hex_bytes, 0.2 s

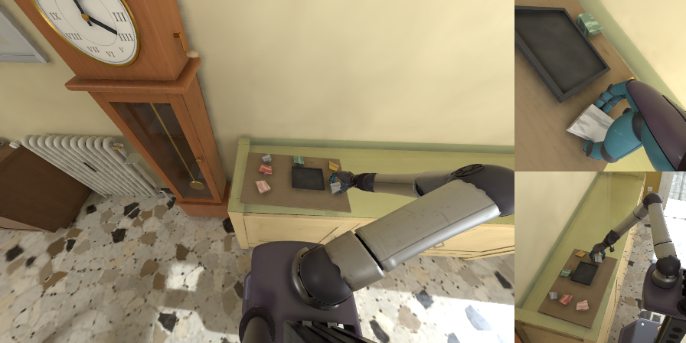R 418 788 463, 0 100 0, -28 0 96, 54, tips 15 12 124, 24 82 125, 6 81 125, -10 40 66, -22 39 59. Base. Camera 820, 0 82 58, 100 0 0

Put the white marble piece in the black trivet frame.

8008008008008008008488028258008007C98008087CA801800800800800800800800800800
